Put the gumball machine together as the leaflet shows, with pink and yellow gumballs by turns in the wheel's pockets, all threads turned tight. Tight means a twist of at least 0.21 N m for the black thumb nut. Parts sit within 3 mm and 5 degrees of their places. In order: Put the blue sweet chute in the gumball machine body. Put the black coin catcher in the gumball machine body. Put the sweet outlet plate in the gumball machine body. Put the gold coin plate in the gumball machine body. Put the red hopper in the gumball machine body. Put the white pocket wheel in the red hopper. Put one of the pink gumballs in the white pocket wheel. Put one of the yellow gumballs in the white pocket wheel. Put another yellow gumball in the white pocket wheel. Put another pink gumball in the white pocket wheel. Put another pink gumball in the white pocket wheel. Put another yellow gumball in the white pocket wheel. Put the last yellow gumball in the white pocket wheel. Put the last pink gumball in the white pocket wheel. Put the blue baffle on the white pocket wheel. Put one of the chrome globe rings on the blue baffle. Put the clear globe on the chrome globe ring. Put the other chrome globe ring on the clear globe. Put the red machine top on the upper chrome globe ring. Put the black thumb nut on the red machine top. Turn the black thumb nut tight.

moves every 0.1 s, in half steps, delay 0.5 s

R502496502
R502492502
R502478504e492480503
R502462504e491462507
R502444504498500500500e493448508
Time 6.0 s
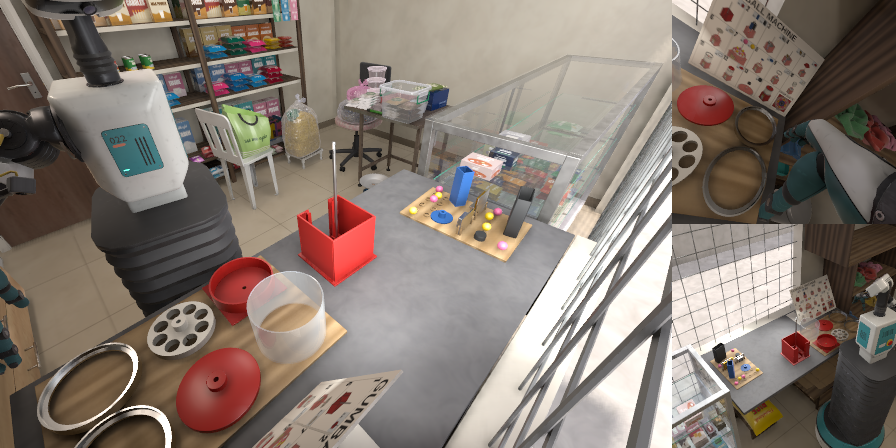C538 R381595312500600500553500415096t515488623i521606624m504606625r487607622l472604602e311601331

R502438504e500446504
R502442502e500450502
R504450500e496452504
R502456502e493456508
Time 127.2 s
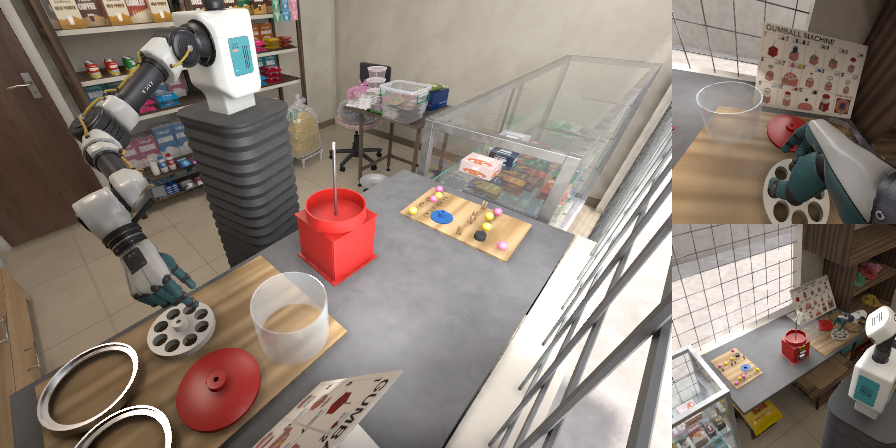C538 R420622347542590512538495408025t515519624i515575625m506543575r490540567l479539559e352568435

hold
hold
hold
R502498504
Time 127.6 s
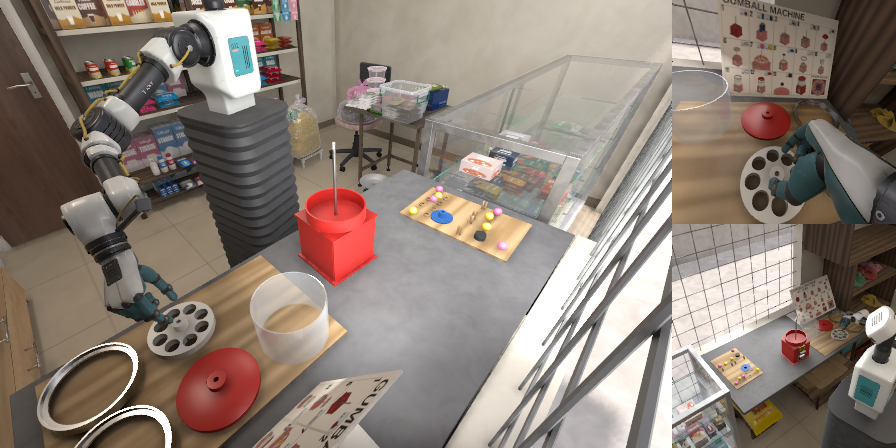C538 R413624343540591511525500403026t515519624i515575625m506543575r490540567l479539559e352568435

hold
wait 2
R502516504
R502534504500500498500
R502544504
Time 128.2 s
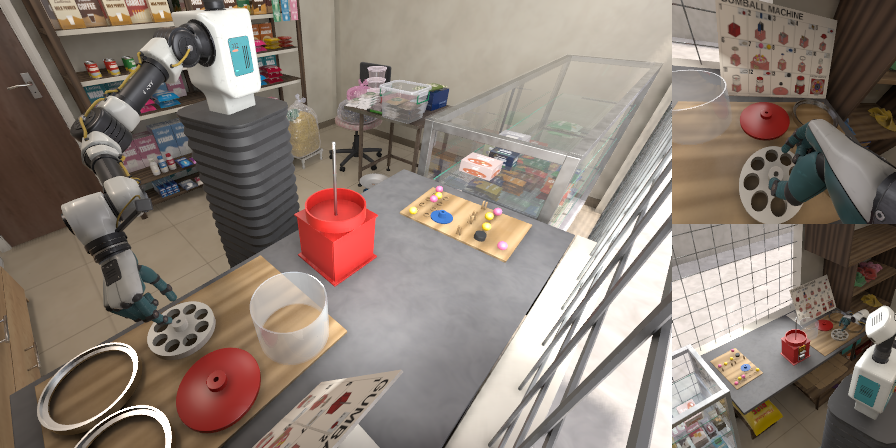C538 R413625343540591510525500403026t515519624i515575625m506543575r490540567l479539559e352568435

R500538502
R500534504
R500530504
R502518504
hold
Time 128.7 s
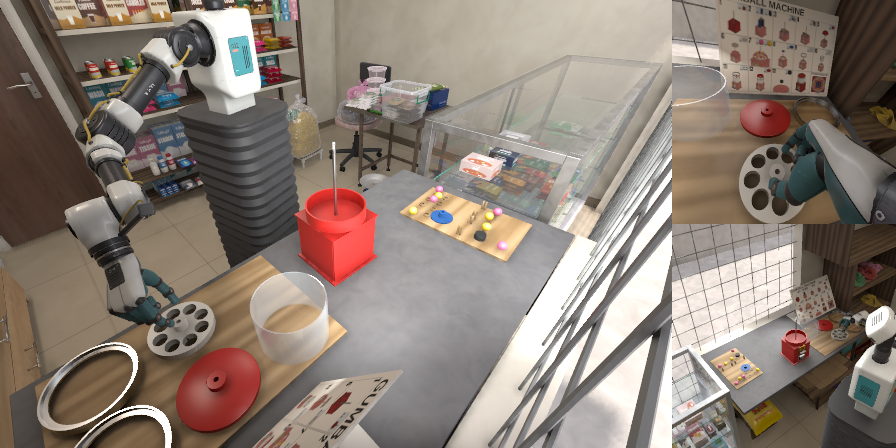C538 R413628343541591510525500403026t515519624i515575625m506543575r490540567l479539559e354571435

hold
Rt500504500i500496500
hold
Rt500504500i500496500
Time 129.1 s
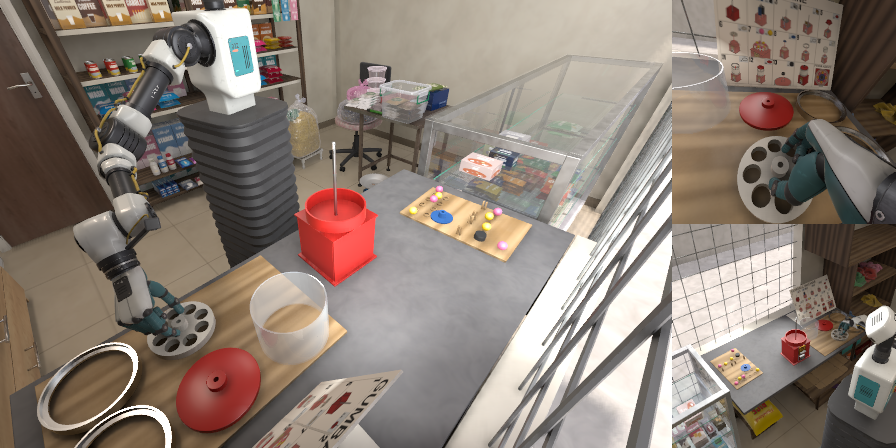C538 R413636343541591510525500403026t515519624i515575625m506543575r490540567l479539559e359576437

Rt500503500i500496500
Rt500503500i500496500
Rt500503500i500496500
Rt500503500i500496500
Rt500503500i500496500
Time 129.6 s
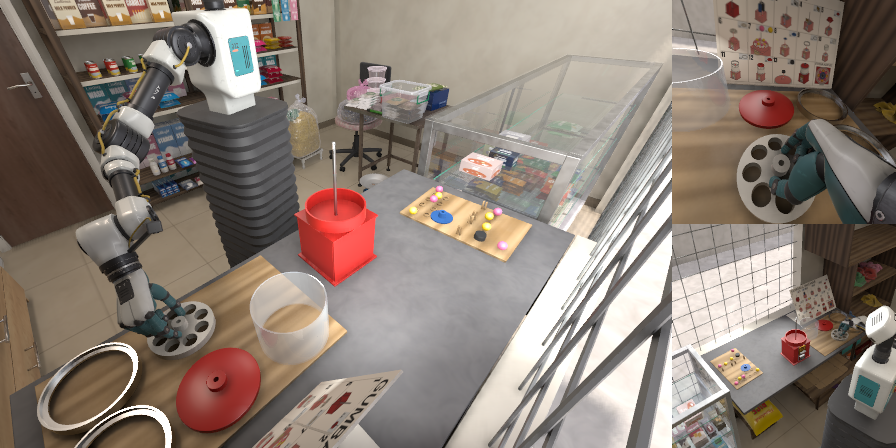C538 R413637343541591510525500403022t515521624i515573625m506543575r490540567l479539559e360576437

Rt500503500i500496500
Rt500498500i500495500
Rt500502499i500497499r500500499
Rt501509498i501491497m500500498r500500498l500501499
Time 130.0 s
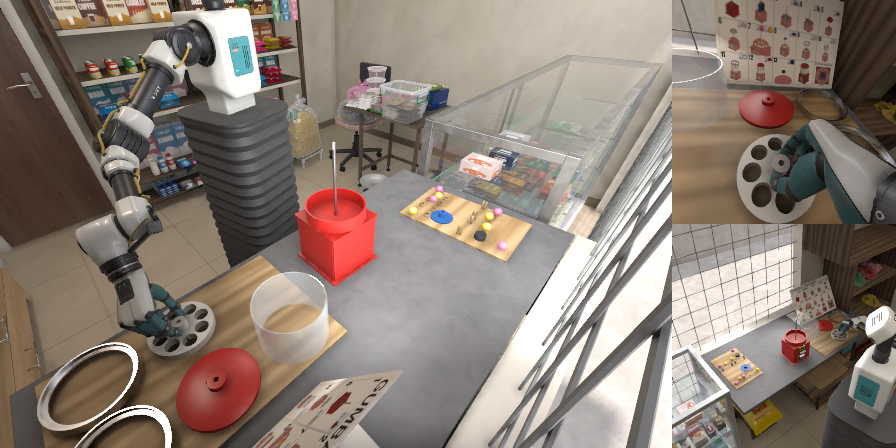C538 R413637343541591510525500403015t515525624i516568625m506543574r490540567l479539559e360576437

Rt501516496i502486495m500500497r500500497l501500497
Rt501517496i502485495m500500497r500500497l501500497
Ri502485495m500500497r500500497l501500497
Rm500500497r500500497l500500497
Rm500500497r500500497
Rm500500497r500500497l500501498
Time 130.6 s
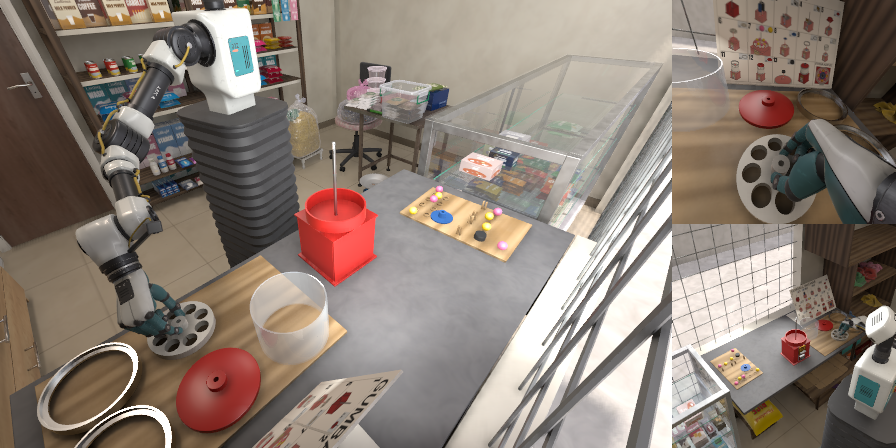C538 R413637343541591510525500403011t515527624i516564625m506543574r490540565l479539559e360576437

hold
Rm500500497r499501497l500501498
R500482504
R500458504m500500497l500501498
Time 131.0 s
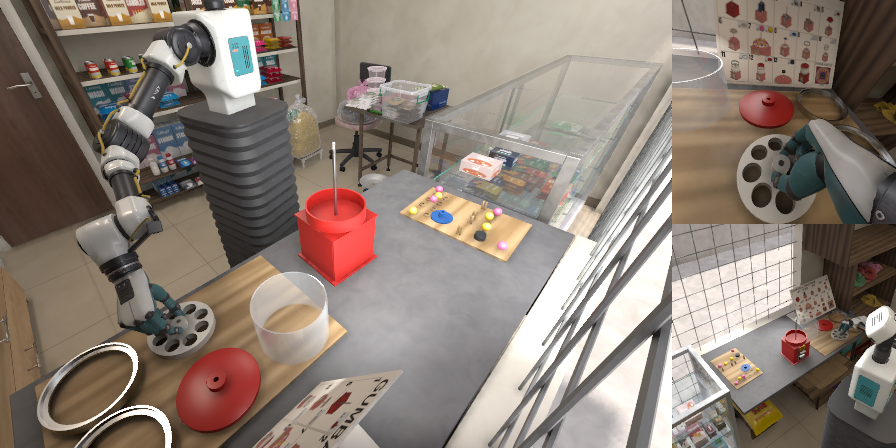C538 R413637343541591510525500403010t515528624i516564625m506544570r491540561l479539555e360576437

R508434505500496500500
R519418510500490502500m500501498r500501499l500501499
R539414517502484502500
R562414529502482500500
R579418536502480498500m500501499r500502499
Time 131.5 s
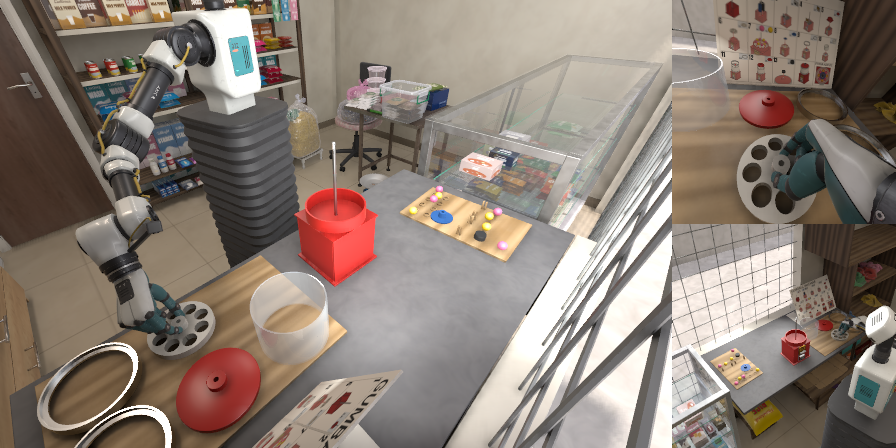C538 R413637343541591510525500403011t515528624i515564625m506544566r490541558l479540552e359576437

R583416541500478500500
R583416543500478500500
R579416546500478500500
R578416548500480498500
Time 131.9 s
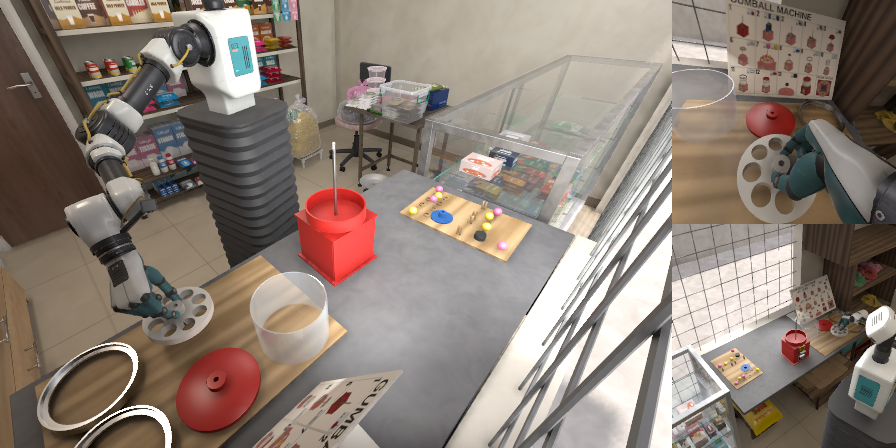C538 R417623344539591513530500405011t515528624i515564625m506544563r490541556l478541551e354569434

R574416550500480498500
R574418552500482498500
R574416552500482500500
R574416554500482500500
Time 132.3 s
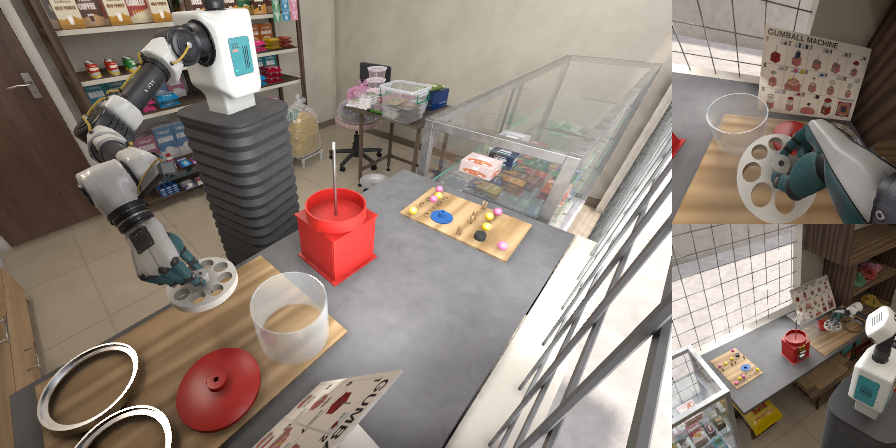C538 R434606353537591519545501411011t515528624i515564625m506545562r490543556l478542551e359567431

R572416556500480500500
R570418558500480500500
R568416557500482500500
R568414557500482498500
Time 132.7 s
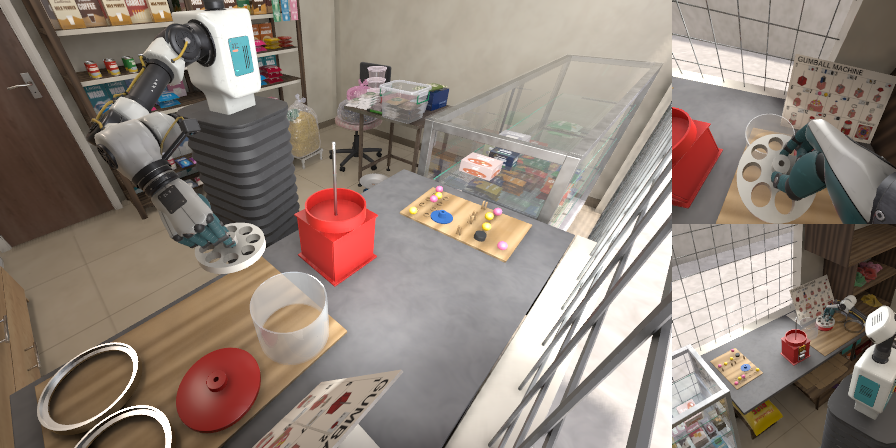C538 R447592361535591524555500416011t515528624i515564625m506545562r490543556l478542551e365569430

R568412557500484498500
R568416559502484498500
R571422562502482500500
R577438566500480500500
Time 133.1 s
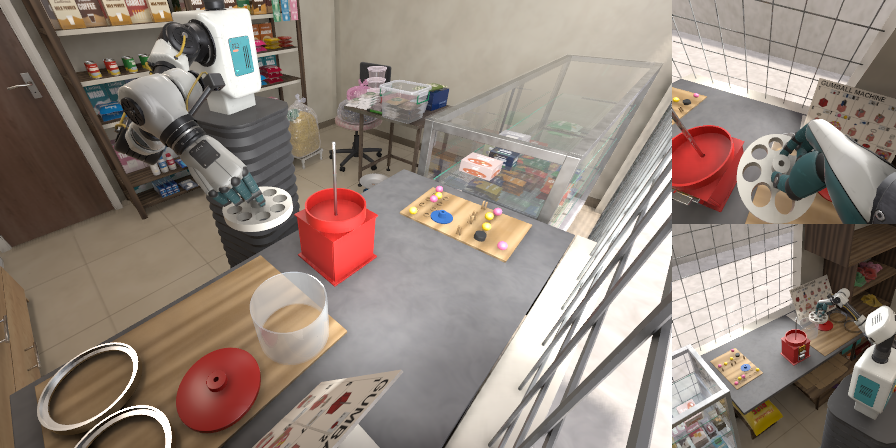C538 R461576371532591528565501424011t515528624i515564625m506545562r490543556l478542551e381571429

R585462571500482500500
R583486569500484500500
R573500562500486502500
R551506544498490502500
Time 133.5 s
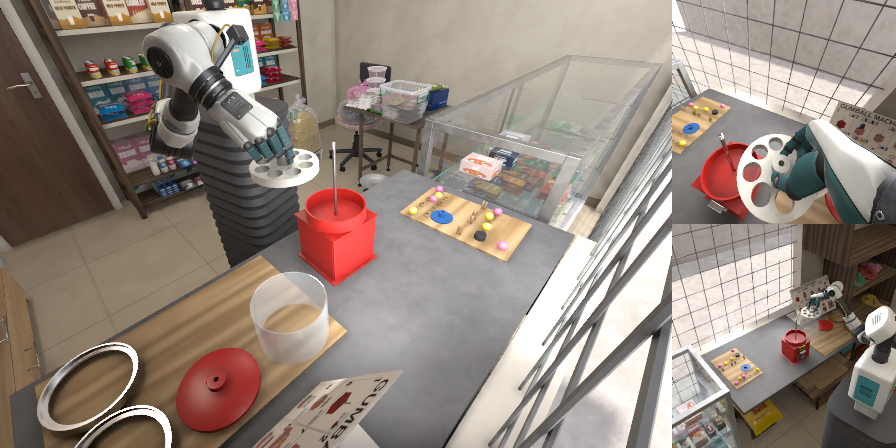C538 R476559384529590532574500433011t515528624i515564625m506545562r490543556l478542551e407567430

hold
hold
R496496502500500498500
hold
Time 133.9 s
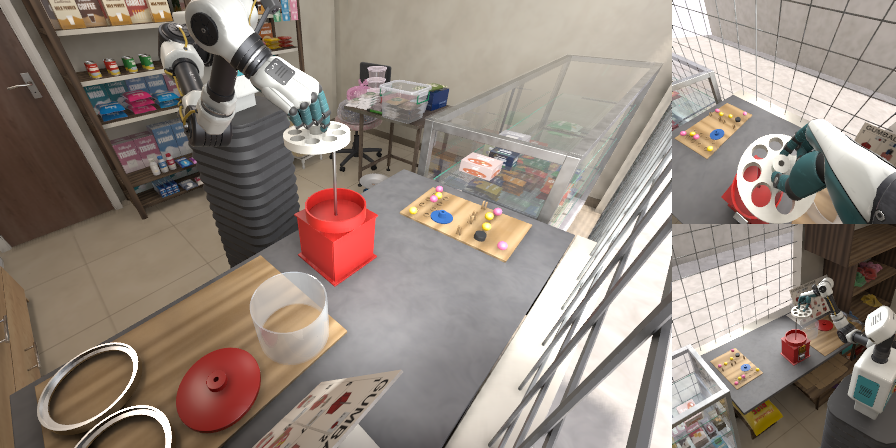C538 R491553395525590536581501441011t515528624i515564625m506545562r490543556l478542551e421565436

hold
hold
R500500504500498502500
R498504502500496502500
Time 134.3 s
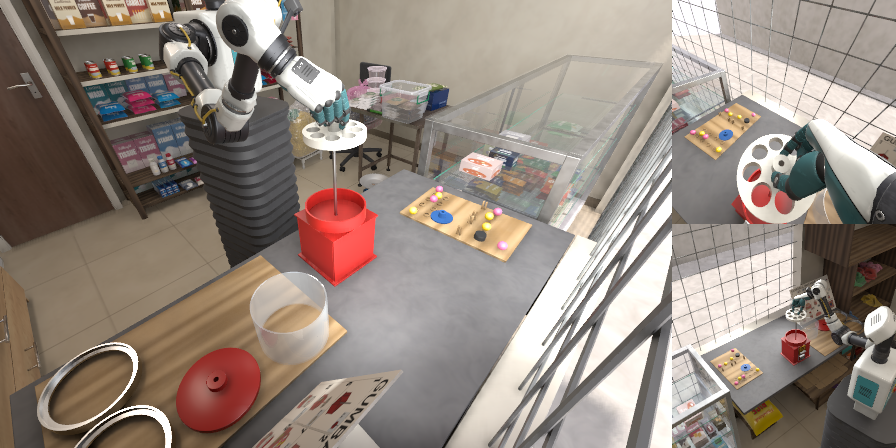C538 R497554400522591536584501445011t515528624i515564625m506545562r490543556l478542551e428566440

R498506502
R498508502
R500508504
R500508504
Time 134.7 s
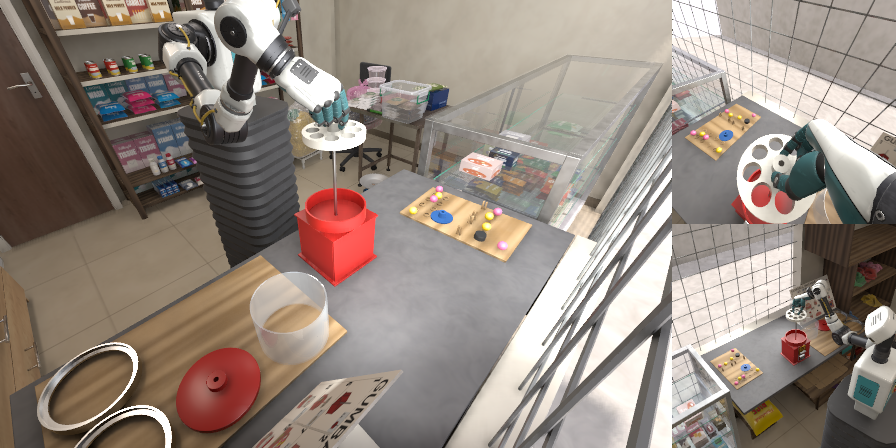C538 R497554400523590536584501445011t515528624i515564625m506545562r490543556l478542551e427566440

R500506504t502516495i502486496
R500508504
R500506504
hold
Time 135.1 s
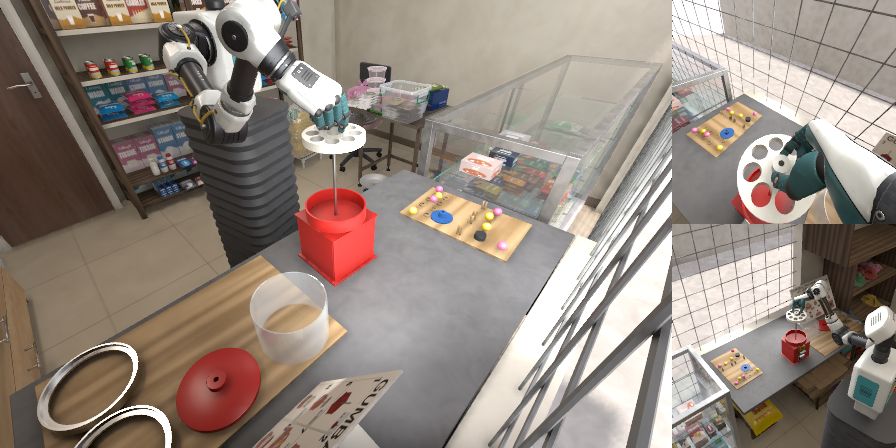C538 R497556400522591537585501447011t515528624i515564625m506545562r490543556l478542551e427566440

hold
hold
R498514504498498496500
R496536506497496492500
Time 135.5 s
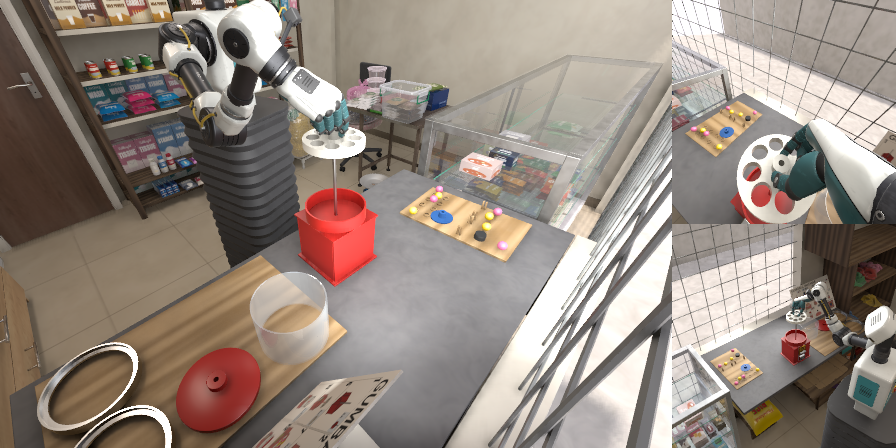C538 R497559400522591537585501447011t515529624i515564625m506545562r490543556l478542551e426568440

R496558504
R498568504
R500574504
R500574504
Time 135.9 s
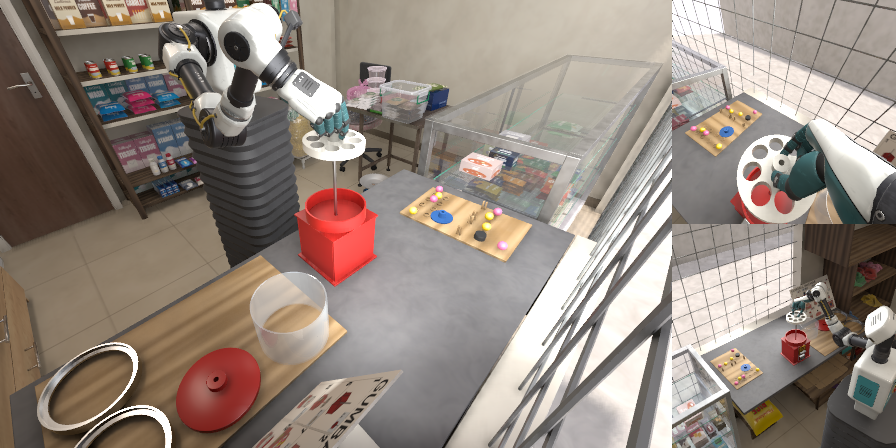C538 R497560400522590536585500447011t516529624i515564625m506545562r490543556l478542551e425569440

R500574504
R498576504
R498576504t501515496i503484495
R500574502
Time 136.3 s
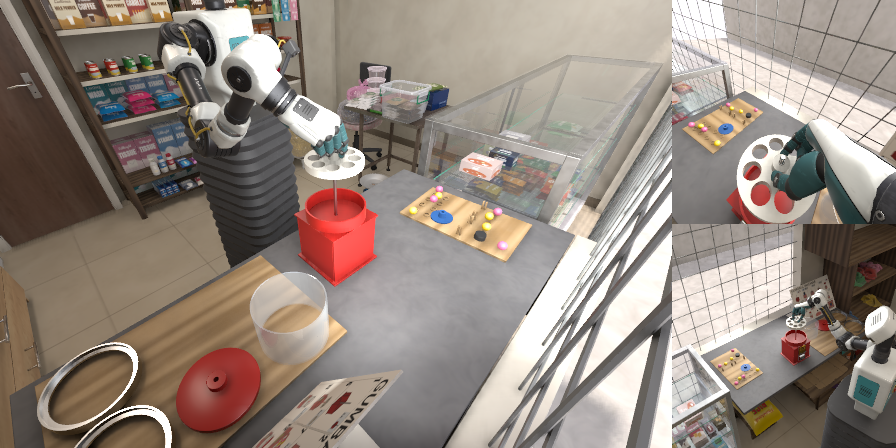C538 R497572401524590536586498448011t516529624i515564625m506545562r490543556l478542551e420576441

R500566504
R500556504
R500540504
R500524504
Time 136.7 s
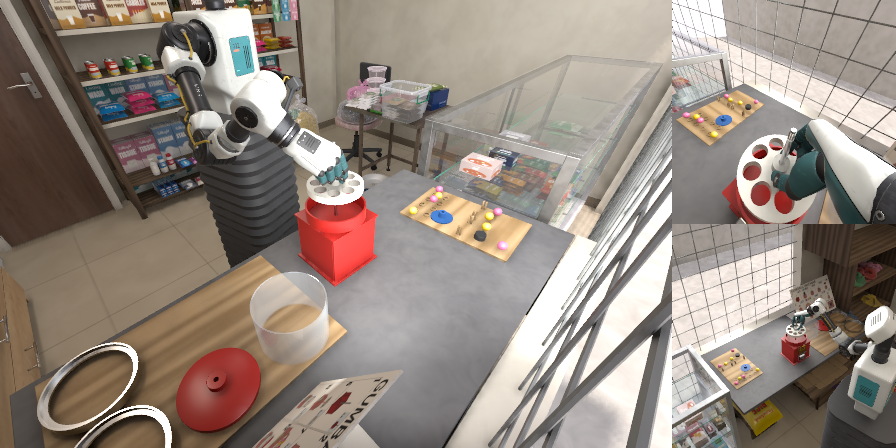C538 R497587401524590536586498448011t516529624i515564625m506545562r490543556l478542551e415583445

R500508504
hold
R500496502
hold
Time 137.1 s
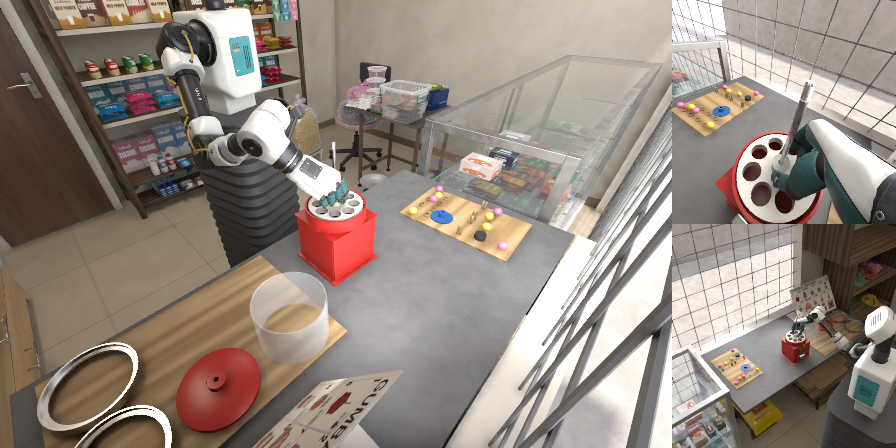C538 R497601401524590536586498448011t515529624i516564625m506545562r490543556l478542551e412588448

hold
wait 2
R498494502
hold
hold
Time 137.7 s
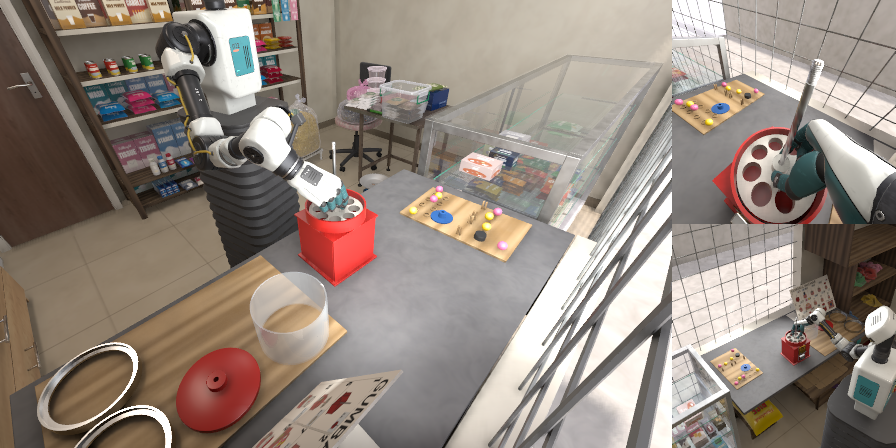C538 R497603401524590536586498448011t515529624i516564625m506545562r490543556l478542551e412589449

hold
R498496504500502500500
R498496504500504502500
hold
hold
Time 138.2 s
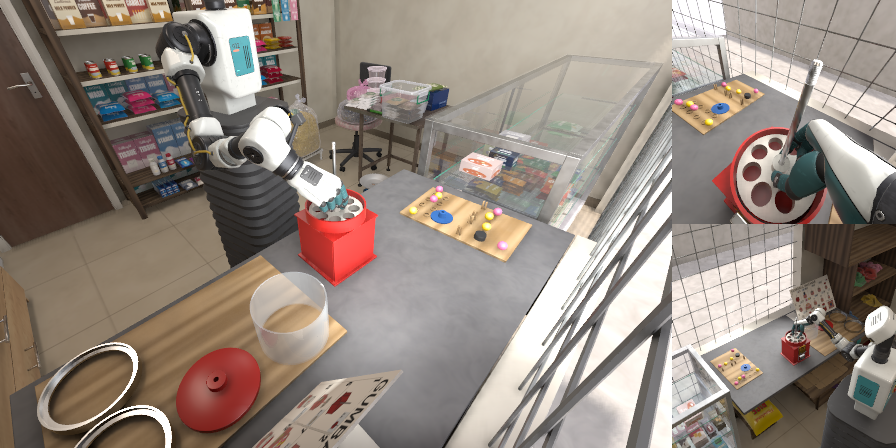C538 R496603400524590536585498448011t515529624i516564625m506545562r490543556l478542551e411589449

hold
Rt500508498i501492498
Rt500501500i500499500
Rt500498500i500502500
Rt500496500i500504500
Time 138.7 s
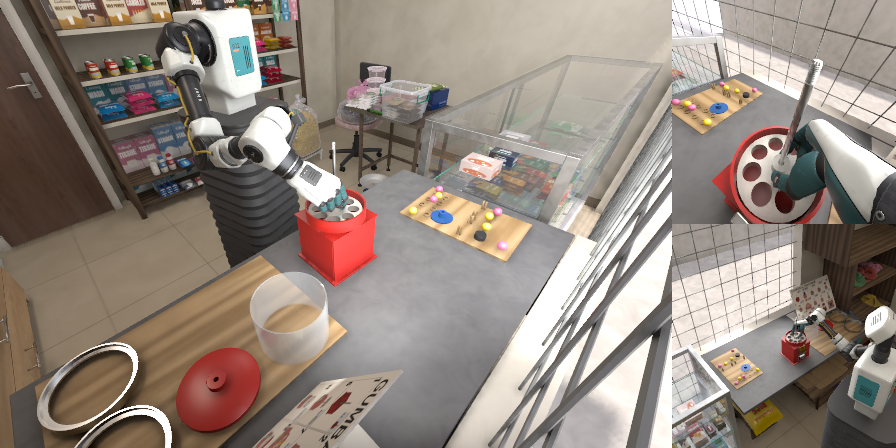C538 R496603401524590535585498447011t515529624i516564625m506545562r490543556l478542551e411590449

Rt500493500i500507500m500499503r500499502l500499501
Rm500499506r500497503l501498505
Rt500497500r500499505l500499504
Rm500500506r500499503l500499503
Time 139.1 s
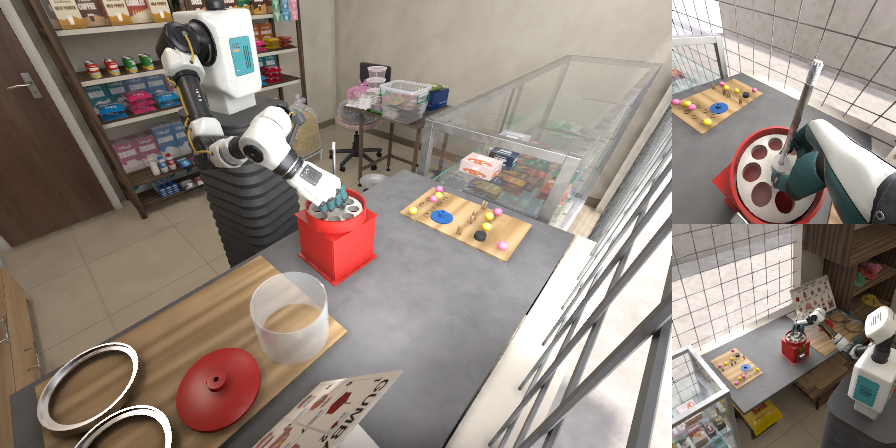C538 R496603401524590535585498447013t515528624i516566626m506545562r490543556l478542551e412590449

Rm500500506r500499506l500499504
Rm500499505r500499505l501499504
Rr500500504
hold
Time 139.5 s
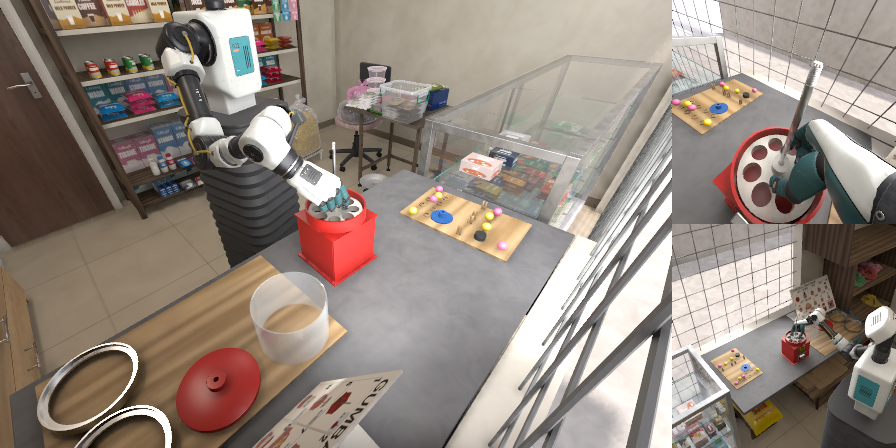C538 R496603401524590535585498447022t515521624i516572626m506544567r490541558l479540554e412590449

Rr500500501l500500501
R500492504
R500472504
R500450500500502502500
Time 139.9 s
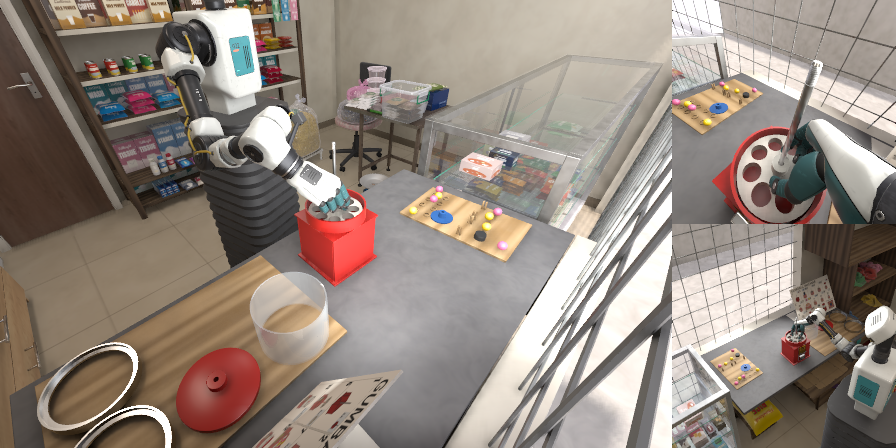C538 R496603401524590535585498447022t515521624i516573626m506544573r490540565l479539558e412590449

R493444487497508508500
R482454473493516513500
R464466451490520519500
R449472434490522523500
R437474427490524523500
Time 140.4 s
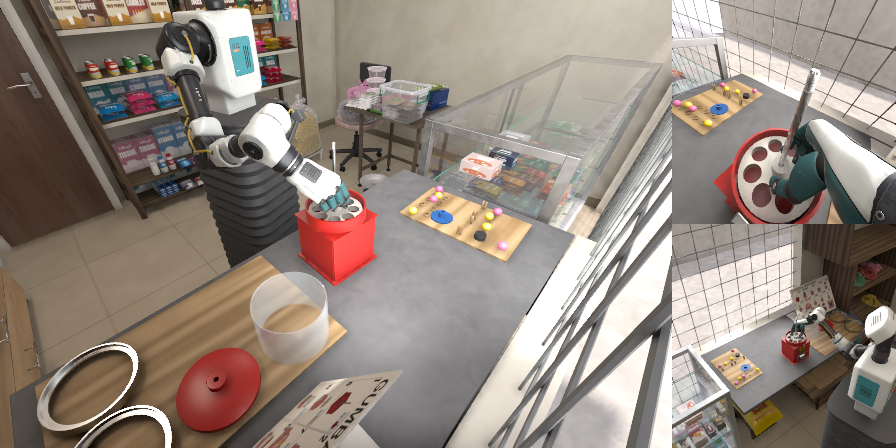C538 R496600401524590535585498447022t515521624i516573626m506543574r490540566l478539560e412589449

R435472433488524523500
R442474445488520519500
R453480458493516517500
R474488478495510510500
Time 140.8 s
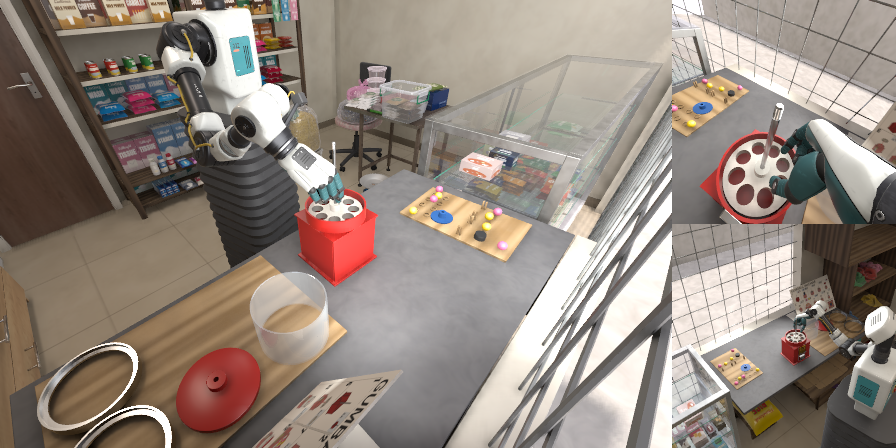C538 R491592393518594529578504438022t515521624i516573626m506543574r490540566l479539560e415585446

hold
R500496502
hold
hold
